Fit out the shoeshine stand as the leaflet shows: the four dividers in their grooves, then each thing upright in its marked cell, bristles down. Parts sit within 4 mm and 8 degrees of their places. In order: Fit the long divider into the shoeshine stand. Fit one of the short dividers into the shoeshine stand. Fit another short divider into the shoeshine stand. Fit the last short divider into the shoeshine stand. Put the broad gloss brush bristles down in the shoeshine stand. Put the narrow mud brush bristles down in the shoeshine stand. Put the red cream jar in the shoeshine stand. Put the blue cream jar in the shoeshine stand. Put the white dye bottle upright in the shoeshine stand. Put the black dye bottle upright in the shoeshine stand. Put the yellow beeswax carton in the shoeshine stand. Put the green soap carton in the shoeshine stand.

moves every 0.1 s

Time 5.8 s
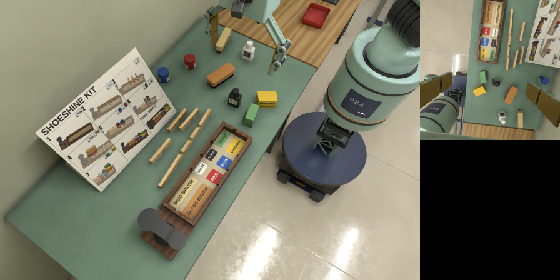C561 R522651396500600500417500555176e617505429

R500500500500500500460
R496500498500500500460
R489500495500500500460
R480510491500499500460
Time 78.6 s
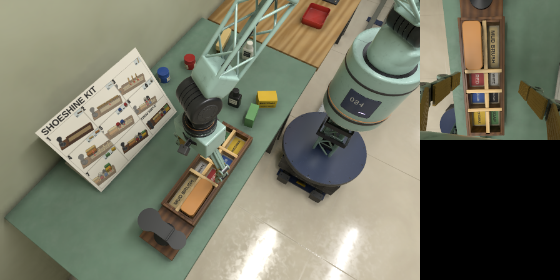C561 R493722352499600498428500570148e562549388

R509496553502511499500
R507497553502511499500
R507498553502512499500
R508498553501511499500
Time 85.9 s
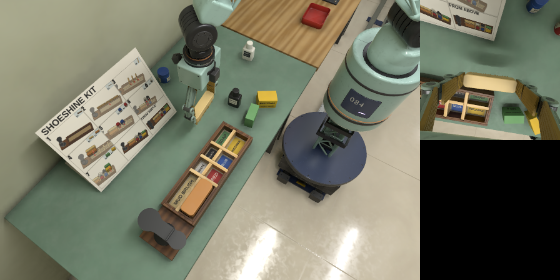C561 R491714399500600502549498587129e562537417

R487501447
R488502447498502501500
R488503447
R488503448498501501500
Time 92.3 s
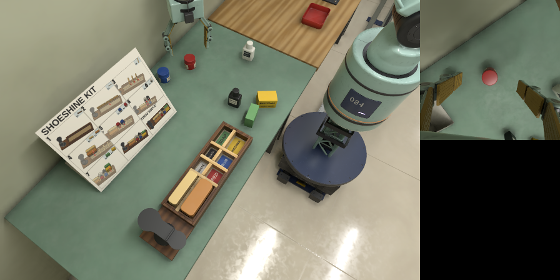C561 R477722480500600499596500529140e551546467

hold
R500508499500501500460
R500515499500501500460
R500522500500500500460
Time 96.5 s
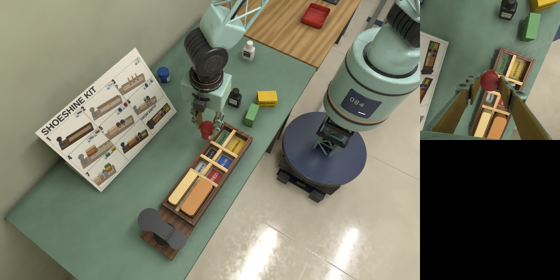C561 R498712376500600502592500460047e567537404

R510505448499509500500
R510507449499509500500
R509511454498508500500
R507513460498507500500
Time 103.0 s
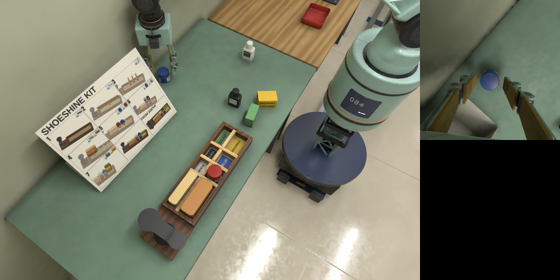C561 R450733460500600500600500504071e534565455

hold
R500500500
hold
R500500500500500500465
hold
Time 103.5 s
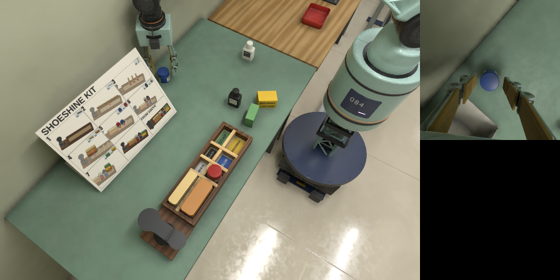C561 R450733460500600500600500504071e534565455

hold
hold
hold
hold
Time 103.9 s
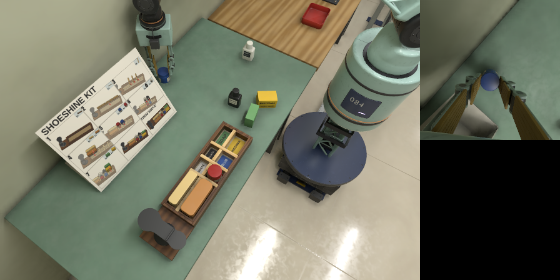C561 R450733460500600500600500504047e534565455

R500498500
R500487500
R501473499
R504460493500502500500
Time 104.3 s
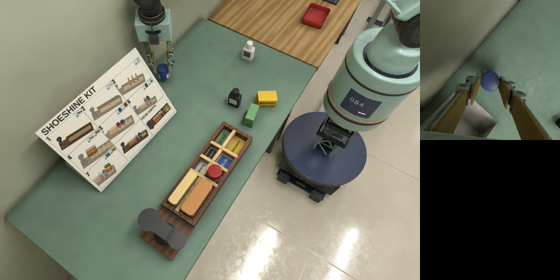C561 R451725460499600500600501504047e536562455

R509455485500504500500
R516459473500505499500
R522468464500507499500
R526478458500508498500
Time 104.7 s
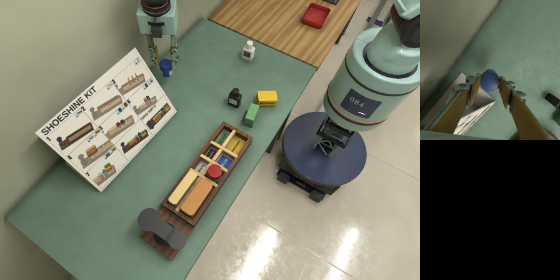C561 R457711449498600500600502496047e547548448

R528483455499508498500
R528487454499507498500
R528489453499507498500
R529492453499508498500
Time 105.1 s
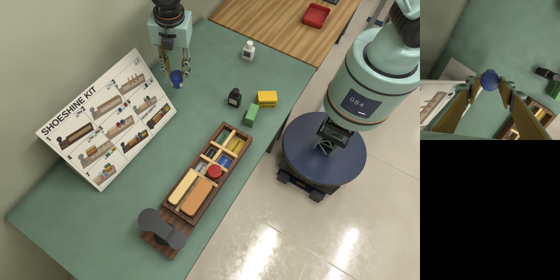C561 R471704427498600501598502483047e556539437

R529494453499508498500
R529496453499508499500
R529497452499508499500
R529499452499507498500
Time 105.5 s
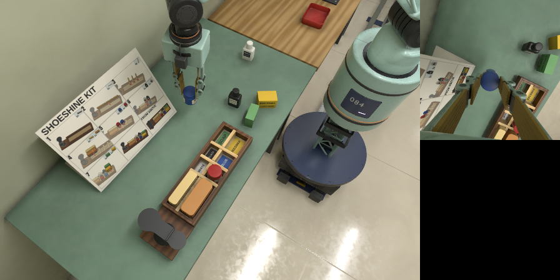C561 R484702406498600501596502471047e564534425

R528501452498507498500
R528503453498508499500
R529505453499508499500
R529507452499508499500
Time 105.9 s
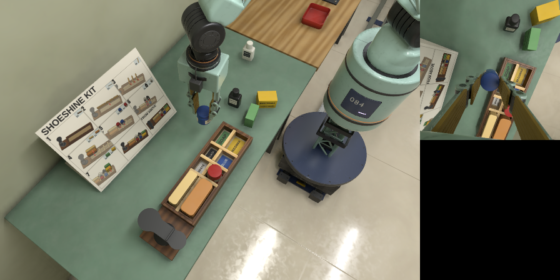C561 R496704386499600501591502459047e571531413

R529510453499507498500
R528513454498507499500
R527517455498508499500
R524522461498507499500
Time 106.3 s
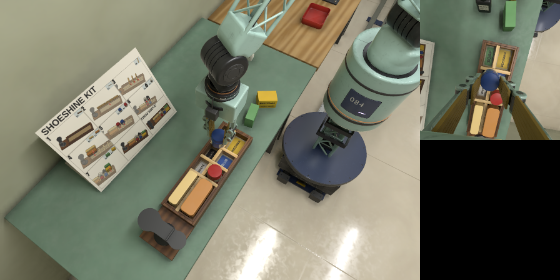C561 R508710367499600501586501449047e574533401

R519526468498506499500
R512525480498504499500
R506521490
R502512497
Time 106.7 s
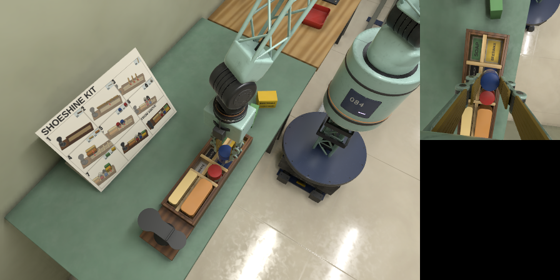C561 R513720359500600501584500445047e572538392

hold
hold
hold
R500506500500501500500
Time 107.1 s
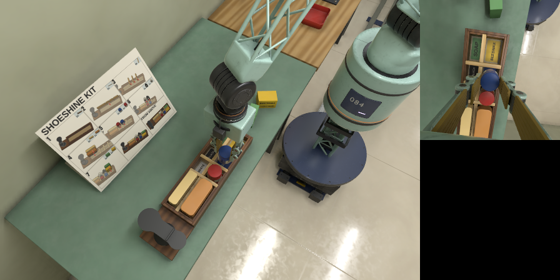C561 R513720359500600500583500445047e571538392

R500511500
R499515500
R500516500
R500515500
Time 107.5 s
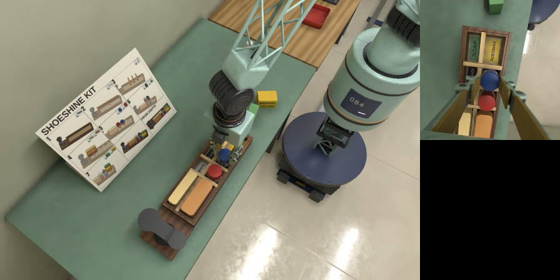C561 R513727359501600500583500444047e568542391

R500512500
R500506500
hold
hold
R500501500500500500514
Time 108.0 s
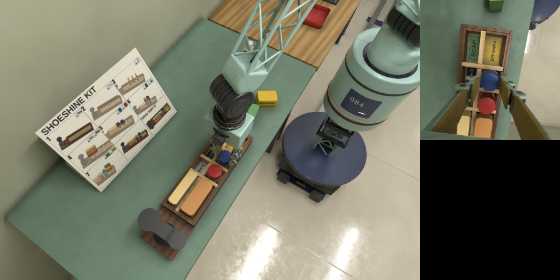C561 R513729359500600500583500444047e566544390

R500501500500500500512
hold
hold
hold
hold
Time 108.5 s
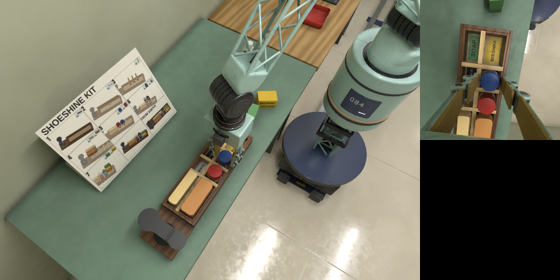C561 R513729359500600500583500444059e566544389

R500493501
R500481502
R503473512500496500500
R507474529501490500500
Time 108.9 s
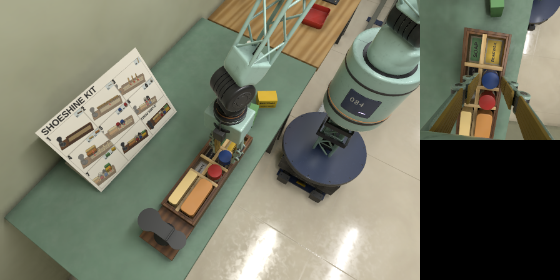C561 R513723361500600500584500446059e570539393

R509479542500485500500
R511484547500483499500
R512488549501482499500
R512490550501481499500
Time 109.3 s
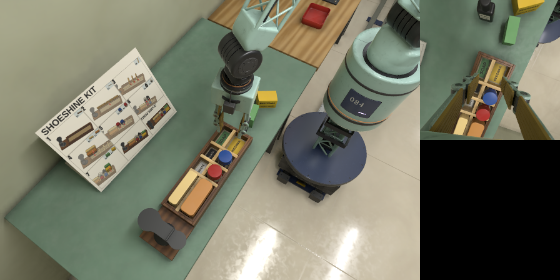C561 R518715381499600499595500469059e575530406

R512492550501481499500
R512494550502482499500
R512494550502482499500
R512495550502482499500
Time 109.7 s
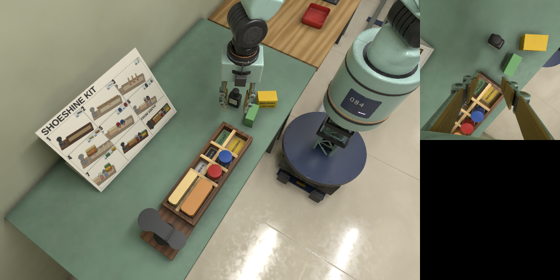C561 R523712402499600498600501497059e579524420

R511496551502482499500
R512496550502482499500
R512497550502481499500
R512497550502481500500
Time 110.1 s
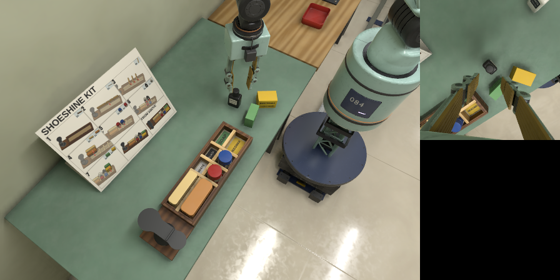C561 R527710424500600498597501525059e581520434

R512498551503482500500
R512498551503482499500
R512499550503482499500
R511499551502482499500
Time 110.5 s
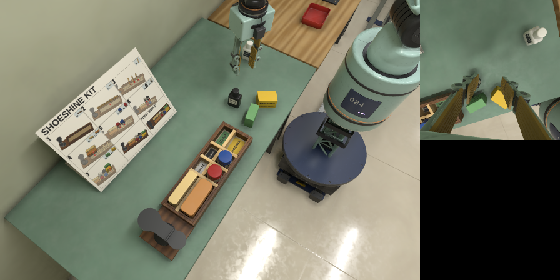C561 R533709446499600498586502551059e585518447

R512500551502482499500
R512501551503482500500
R512502550503482500500
R512502551503482499500
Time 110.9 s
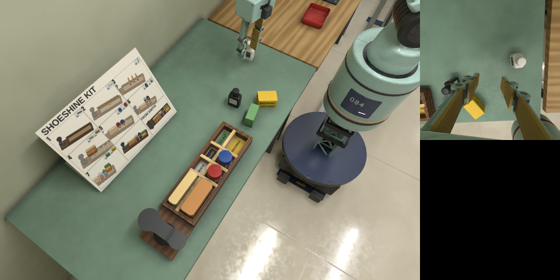C561 R537709468499600498568503573059e587517461

R511504550502482499500
R511505545502484499500
R509506537503488499500
R506508527503494499500
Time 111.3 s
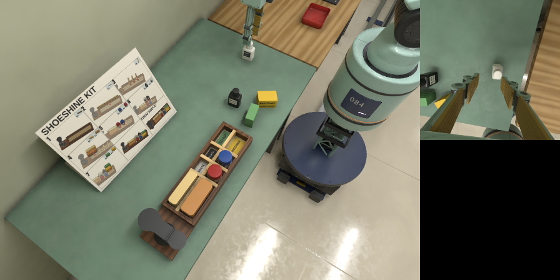C561 R542711487499600497549503587059e588519474

R503507516503498499500
R500504507
R500501501502500500500
hold
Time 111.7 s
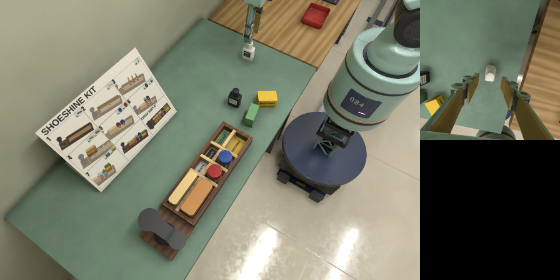C561 R543712491500600499547501588059e587520476

hold
hold
R499510501501499500500
R499520501501498499500
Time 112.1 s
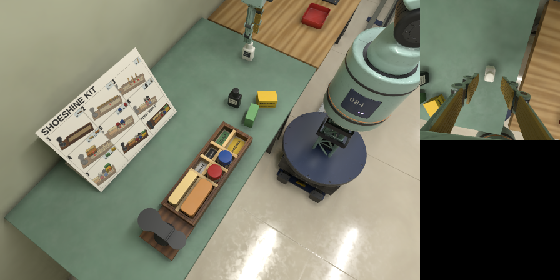C561 R543714492500600500547500588059e586521476

R499526501
R500524500500500500500
R500518500
R500511500
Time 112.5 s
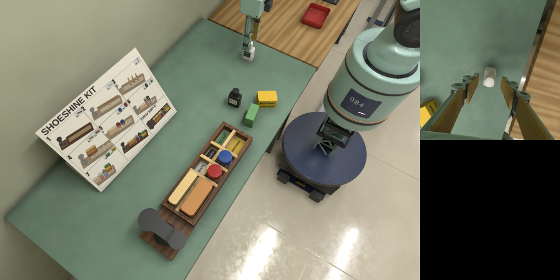C561 R542723492501600500546500589059e576527479

R500504500
hold
hold
hold
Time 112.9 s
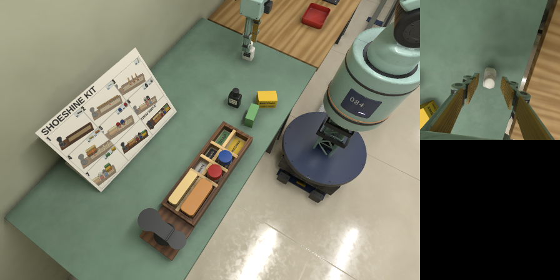C561 R542725492500600500546500589059e575528480

R501500500500500500460
R501500500500500500460
R500500500500500500460
R500500500500500500470
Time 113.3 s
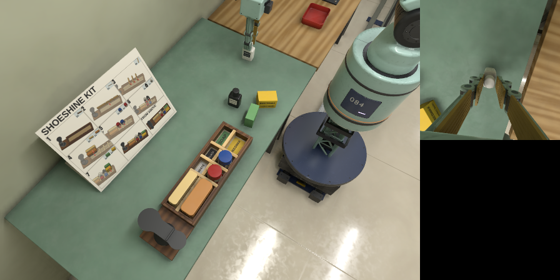C561 R542725492500600500546500589027e575528480

R500500500
hold
R499493499
R499481498500499500500
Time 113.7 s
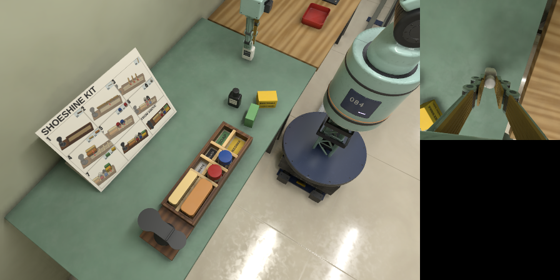C561 R542723491501600500546500589026e576527479

R497469490500496500500
R492463477500491500500
R486465465500487500500
R483471458500485500500
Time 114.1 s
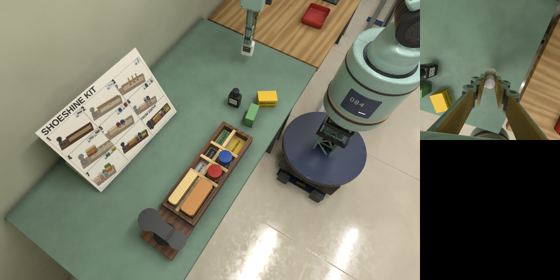C561 R538708480500600502532498595026e587518468

R481478454499485500500
R482483451498485500500
R481486449497485500500
R481488449497485500500
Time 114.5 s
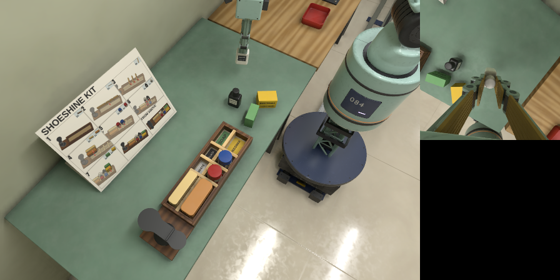C561 R531701459500600502510498599026e591515454

R481490449497485500500
R481492448497485500500
R480494448498485500500
R480495448498485500500
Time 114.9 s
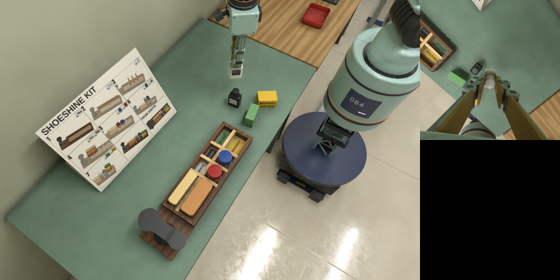C561 R524697440501600502491498600026e589515442

R480496447497485501500
R480497447497485501500
R480498448497485501500
R480500448498485500500
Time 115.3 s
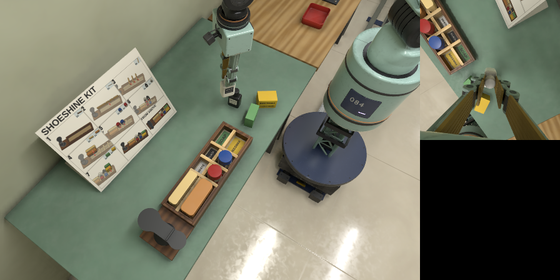C561 R514695415500600502466498594026e586518430

R480501447498485500500
R480502447498485501500
R481503448497485501500
R480505447497484501500
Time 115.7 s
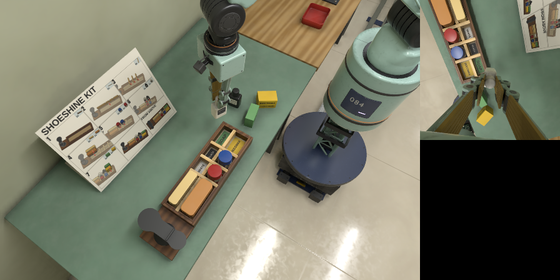C561 R506696392501600502445499584026e581523418

R480507447498485501500
R480509448498485501500
R480511449498485501500
R481514450498485501500
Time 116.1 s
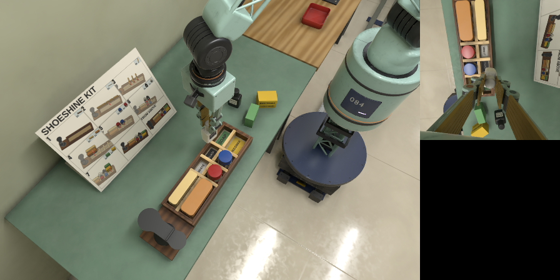C561 R498700370501600502428499569026e574531405

R483518453498486501500
R485522459498487501500
R488524470498490502500
R493523482498495502500
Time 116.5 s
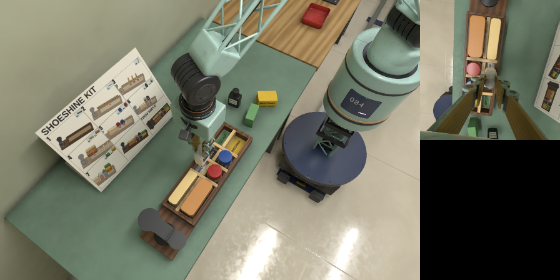C561 R493708355501600502418499557026e567541393

R497517492498498501500
R499509498498499501500
hold
hold
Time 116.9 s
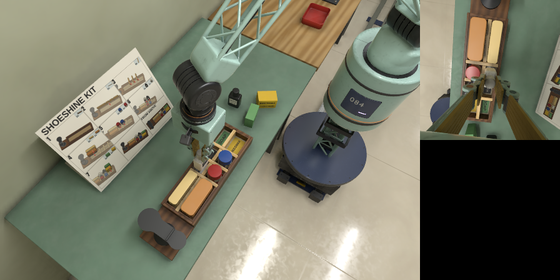C561 R492712353499600500417499555026e565544392

hold
R499504500
R499509500
R500515500
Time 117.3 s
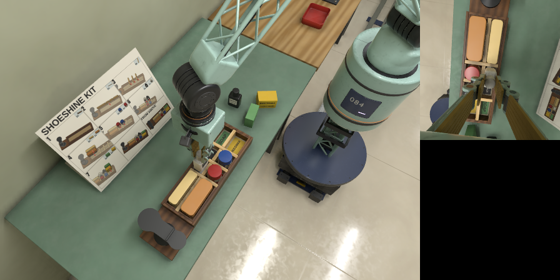C561 R492715353500600500417500555026e564545392

R500517500
R500516500
R500512500
R500506500500500501500
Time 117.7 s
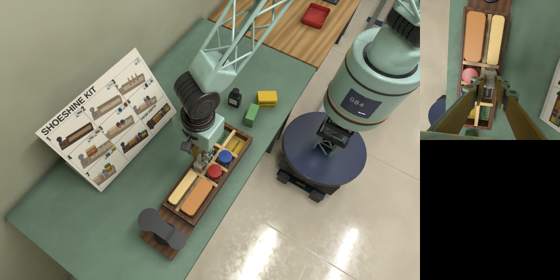C561 R492721353500600500417499555026e561548390

hold
hold
R500501500500500500530
hold
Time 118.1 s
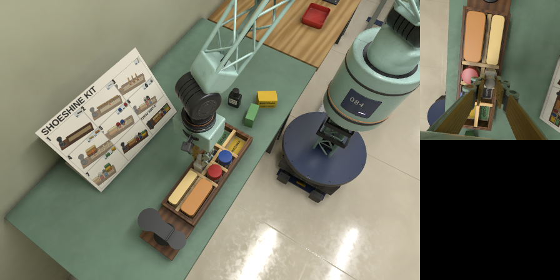C561 R492721353499600501417499555027e561548390

hold
hold
hold
hold
